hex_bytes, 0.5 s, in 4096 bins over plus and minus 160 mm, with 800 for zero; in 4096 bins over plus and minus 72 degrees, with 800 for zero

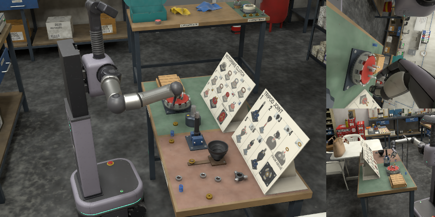R 62 990 1749, 51 72 47, -65 -3 76, 11, tips 12 22 105, 13 57 106, 6 36 62, -8 34 55. Base. Camera 1123, -1 52 86, 100 2 0

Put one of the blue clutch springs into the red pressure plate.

80D7FB7F5800800800DC28008008008008008008008008008008008006B731F6CC
